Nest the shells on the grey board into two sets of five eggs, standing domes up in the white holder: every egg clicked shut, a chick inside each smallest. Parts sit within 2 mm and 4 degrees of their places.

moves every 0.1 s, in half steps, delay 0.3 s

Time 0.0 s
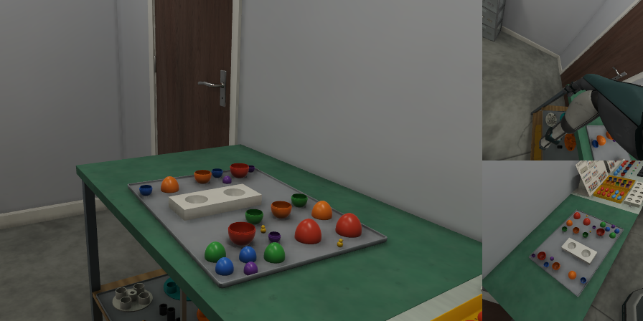C516 R343550504499600500501500600096t515488623i521606624m504606625e347450401

hold
B504500497
B515500491
B530500482
B543499473
B554498465
R503500501 B560498462
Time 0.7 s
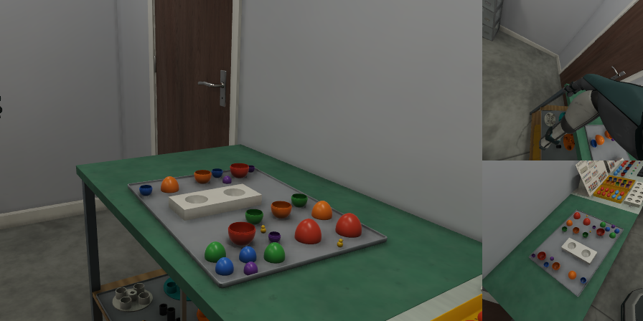C516 R351550510499600500504500600096t515488623i521606624m504606625e350450405

B563498462
B561498463
B555498466
B545499472
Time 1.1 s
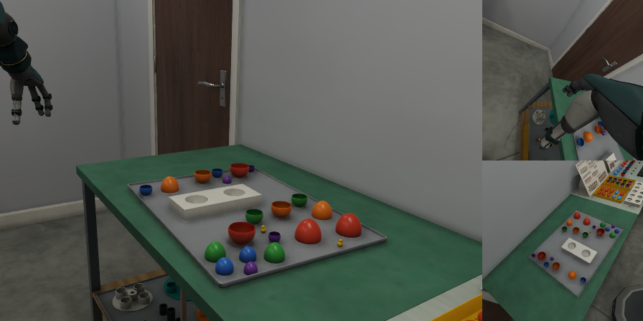C516 R376550526499600500514500599096t515488623i521606624m504606625e366450423

B533499480
R496498498 B518500489
hold
hold
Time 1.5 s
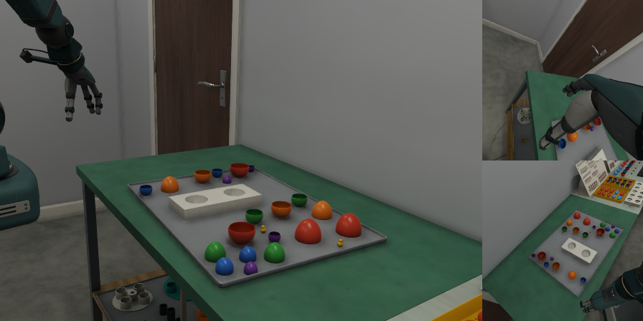C516 R399550538499600500522500597096t515488623i521606624m504606625e380450436

hold
hold
hold
hold
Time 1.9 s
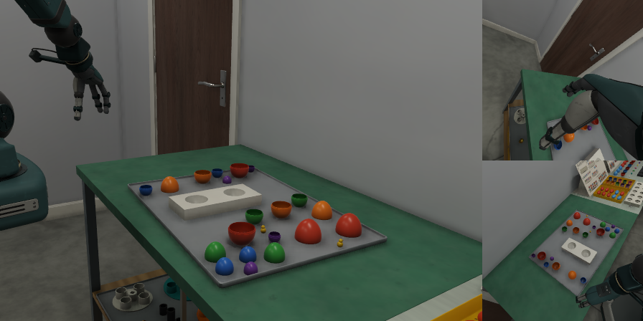C516 R400550538499600500523500597096t515488623i521606624m504606625e381450437

hold
hold
Ri501500500m501500500
Ri502500500m502500500
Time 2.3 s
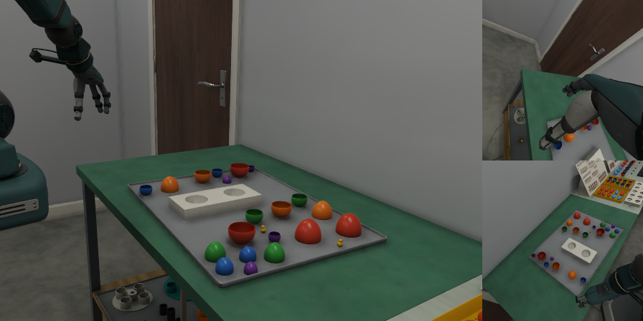C516 R400550538499600500523500597096t515488623i521606624m504606625e381450437

hold
hold
Ri501500500
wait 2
R510504494500504500500t500506501i500491501m500493500
R523508483500508500500t500511501i500485501m500488500
R537512472500514500500t500514501i500486500m500488500
R550516464500518500500t500513500i500489500m500488500
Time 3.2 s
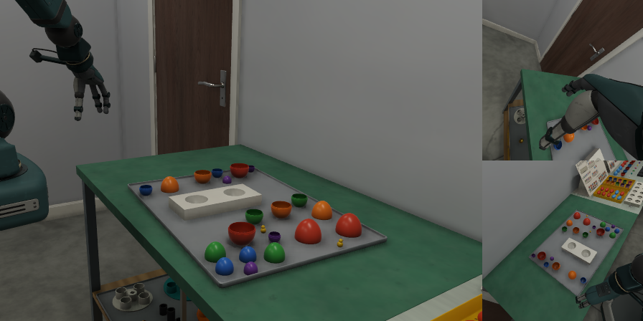C516 R400550538499600500523500597096t515488623i524605624m506606625e381450436

R570522457500524500500t500505500i500495500m500494500
R586528453499530498500t500505500i500497500m500495500
R599528455499532498500m500499500
R603528457499532498500t500509500i500497500m500497500
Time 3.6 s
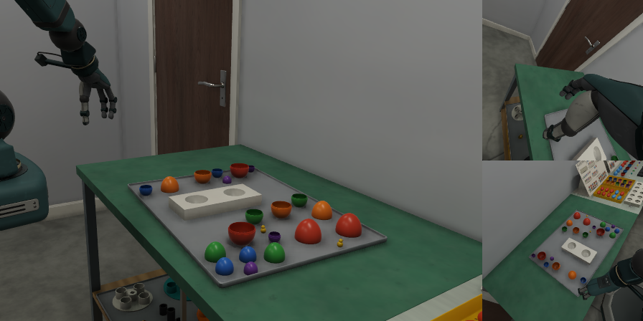C516 R408553533499600500533500594070t515504624i524588625m506591625e380450435

R603528454499532498500t500503500i500498500
R602528448499532498500t500508500i500496500m500495500
R599526440499532498500t500497500i500501500m501499500
R597526437499532498500i500502500
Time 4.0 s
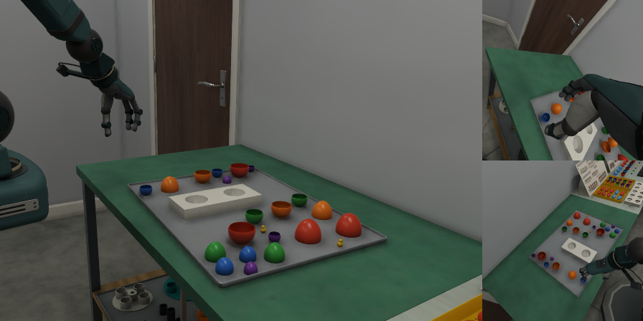C516 R427559524499600501553500585062t515510624i524585625m506588625e381450440

R593526430499532498500m500501500
R587526424501532497500t500498500
R583528418501532497500
R578530414499532498500
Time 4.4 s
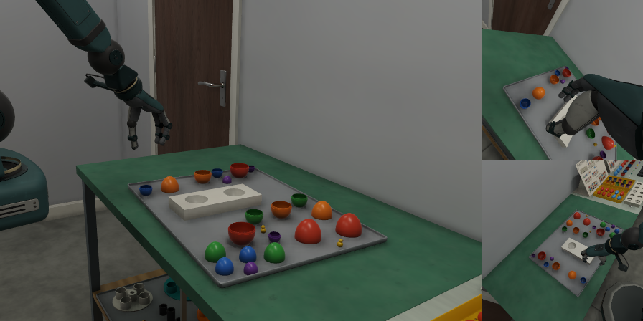C516 R448565512499600500573501568062t515508625i524585625m507586625e385450446

R575530413499530498500
R573530412499530498500
R578530418499528498500
R584530424497526499500
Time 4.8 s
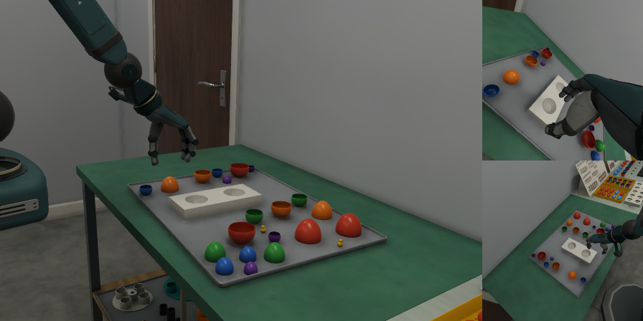C516 R461570499499600501585500552063t515508625i524585625m506586625e392451449

R588532429497524499500
R588532429499522498500
R585532433499520498500
R582532435499520498500
